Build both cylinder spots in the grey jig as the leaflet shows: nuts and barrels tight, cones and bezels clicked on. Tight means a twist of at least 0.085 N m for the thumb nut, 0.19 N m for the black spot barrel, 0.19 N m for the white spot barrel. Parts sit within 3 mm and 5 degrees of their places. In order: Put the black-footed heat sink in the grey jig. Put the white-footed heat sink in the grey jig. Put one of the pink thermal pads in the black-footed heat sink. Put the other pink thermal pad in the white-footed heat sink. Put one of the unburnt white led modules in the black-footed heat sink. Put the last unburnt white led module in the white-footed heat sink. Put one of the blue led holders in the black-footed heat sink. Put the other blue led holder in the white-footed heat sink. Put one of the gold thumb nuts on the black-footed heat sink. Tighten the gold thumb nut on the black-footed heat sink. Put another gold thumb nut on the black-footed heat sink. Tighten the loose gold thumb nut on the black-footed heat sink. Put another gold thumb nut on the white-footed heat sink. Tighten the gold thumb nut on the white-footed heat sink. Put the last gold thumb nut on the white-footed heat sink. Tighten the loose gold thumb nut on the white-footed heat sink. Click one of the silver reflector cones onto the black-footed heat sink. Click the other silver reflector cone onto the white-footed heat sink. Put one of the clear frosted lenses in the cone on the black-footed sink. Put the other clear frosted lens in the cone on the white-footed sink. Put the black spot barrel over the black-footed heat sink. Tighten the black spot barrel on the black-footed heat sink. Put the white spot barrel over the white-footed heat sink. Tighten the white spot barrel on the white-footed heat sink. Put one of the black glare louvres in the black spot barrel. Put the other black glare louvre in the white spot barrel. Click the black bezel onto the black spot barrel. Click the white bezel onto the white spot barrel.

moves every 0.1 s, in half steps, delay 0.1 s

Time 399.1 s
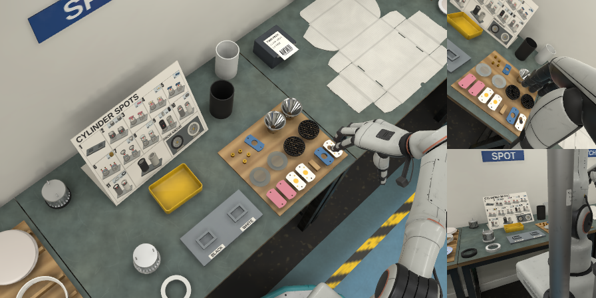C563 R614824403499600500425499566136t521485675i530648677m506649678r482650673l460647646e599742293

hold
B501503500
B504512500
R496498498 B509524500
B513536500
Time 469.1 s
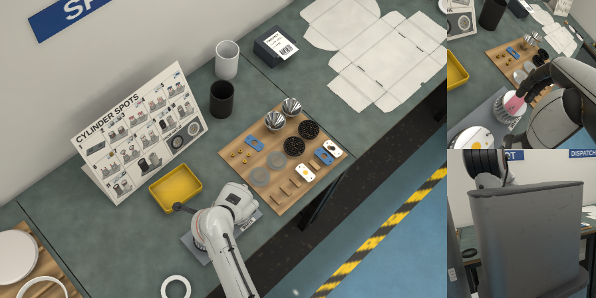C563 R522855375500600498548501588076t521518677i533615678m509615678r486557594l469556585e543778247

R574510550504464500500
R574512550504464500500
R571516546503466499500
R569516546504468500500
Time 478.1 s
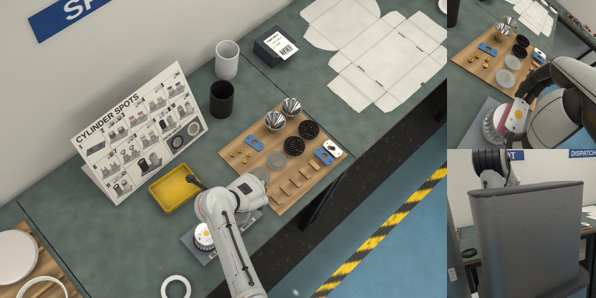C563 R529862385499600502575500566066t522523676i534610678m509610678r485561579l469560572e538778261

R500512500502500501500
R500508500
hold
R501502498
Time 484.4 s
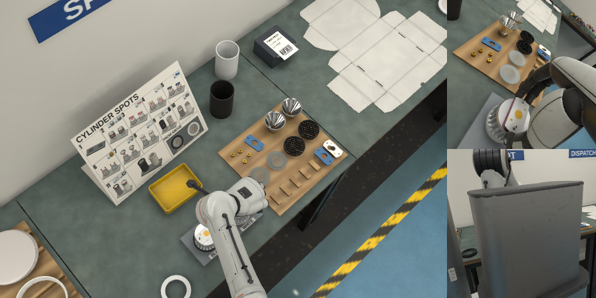C563 R530869385499600502574500567066t521522676i534609678m509609678r485561579l469560572e538778263

Rt500503500i500499500m500499500
Rt500499500i500501500m500501500
Rt500499500i500501500m500501500
Rt500498500i500502500m500502500
R500502500t500498500i500502500m500503500
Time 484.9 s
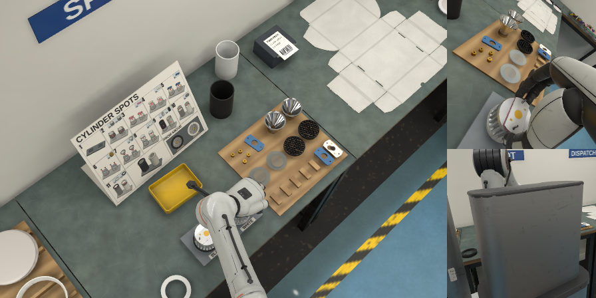C563 R530870385499600502574500567069t521521677i534611678m509611678r485561579l469560572e538778263

Rt500497500i500503500m500503500
hold
hold
Rr500498506l501497504
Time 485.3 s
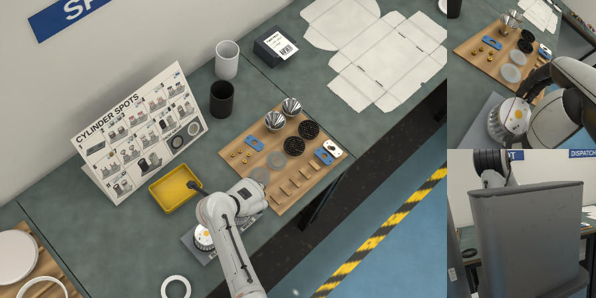C563 R530871385499600502574500567075t521518677i534614678m509614678r485561579l469560572e538778263

Rr500498505l500498504
Rr500497509l501498507
Rt500501500r500500506
R501496498r500500505
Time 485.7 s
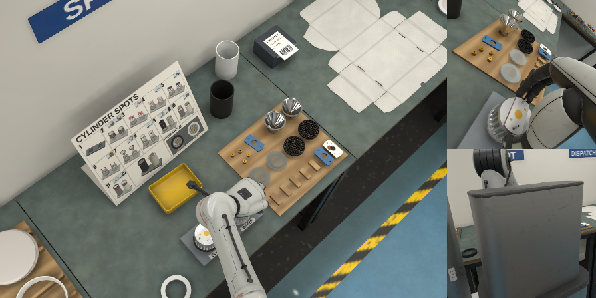C563 R530871385499600502574500567075t521518677i534614678m509614678r485558587l469557579e538778263

R501486498r500500503l500500502
R500470500500498500500r500500503l500500502
R507452503500486500500r500500502l500500502
R517440510500474500500r500499502l501500502
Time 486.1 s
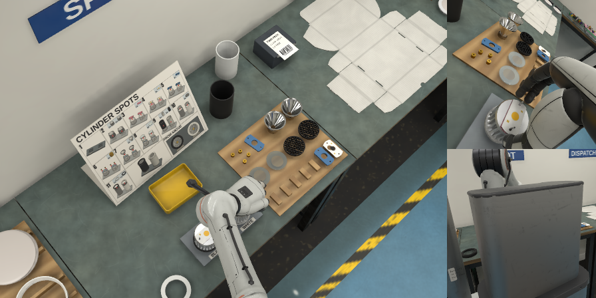C563 R530866386499600502573500568075t521518677i534614678m509614678r486558592l469557582e538778262

R536442523500468500500
R552454535500464500500l501499501
R566472544500464500500l501499501
R573486547502464501500
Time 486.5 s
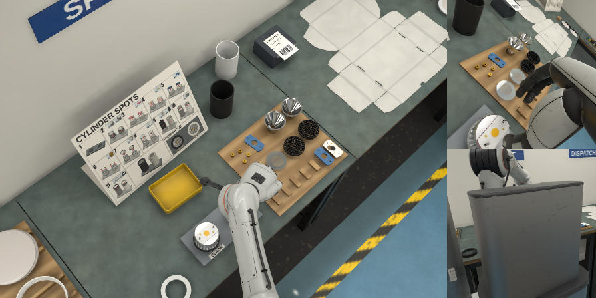C563 R539855391498600500553501585075t521518677i534614678m509614678r486557594l470556584e540778258

R573500547502464501500
R573506547503464499500
R572512549503464499500
R573516547503464499500
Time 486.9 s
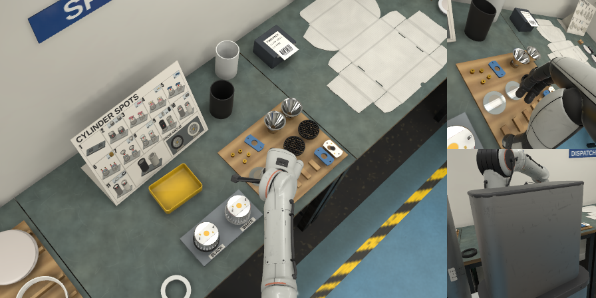C563 R554855402498600499526502596075t521518677i534614678m509614678r486557594l470555584e541778266

R573520547503464499500
R571522546504464500500
R569524546504464502500
R567526545502464501500
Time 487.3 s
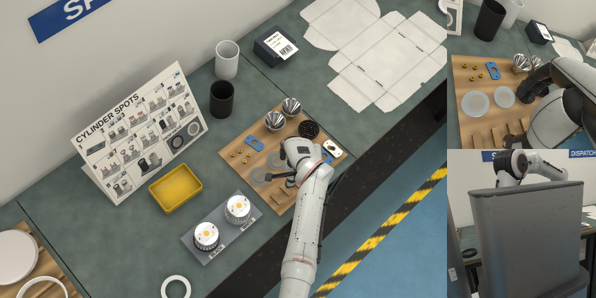C563 R570859413499600499497501600075t521518677i534614678m509614678r486557594l470555584e546781280

R567528545502464501500
R567530545502464501500
R567530545502464501500
R566530544502464501500
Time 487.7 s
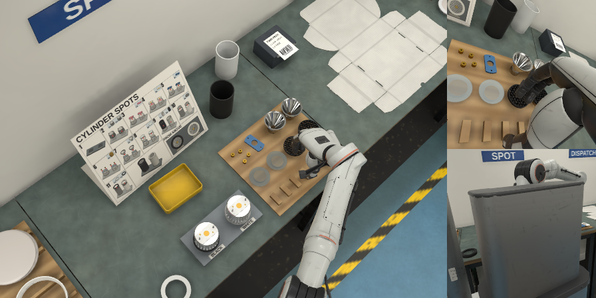C563 R585865423499600499469501595075t521518677i534614678m509614678r486557594l470555584e557789297

R559530539502468501500
R554528536503470499500
R547524531503474499500
R539520525500478500500
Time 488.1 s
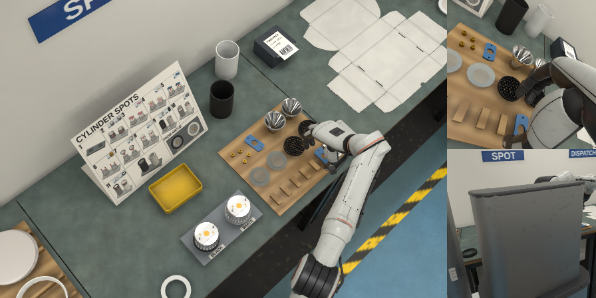C563 R598871432500600500446500584075t521518677i534614678m509614678r486557594l470555584e570805314

R534516522500482500500
R527514522500484500500
R520512514500488500500
R511510505500494500500
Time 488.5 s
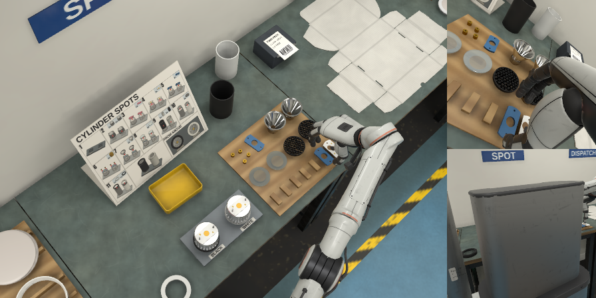C563 R605875437500600501434499576075t521518677i534614678m509614678r486557594l470555584e579826325

R503504499500498500500
hold
hold
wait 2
R499506497
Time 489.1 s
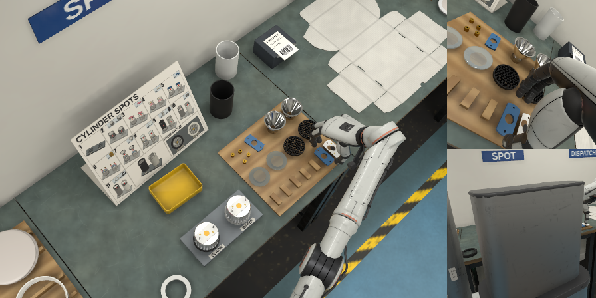C563 R606876437500600501433499574075t521518677i534614678m509614678r486557594l470555584e582835329

R499516497
R498524499
R498528499
R499526497
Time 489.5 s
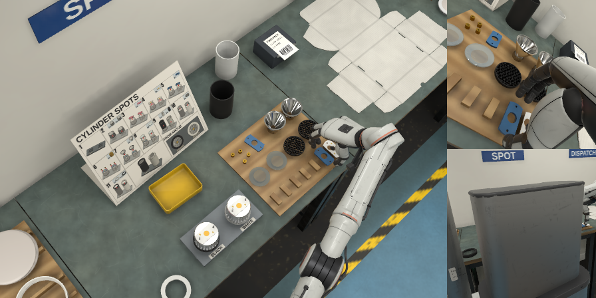C563 R606879437500600500433500574075t521518677i534614678m509614678r486557594l470555584e581832328

R499522497
R501516498
R500510500
R499504497
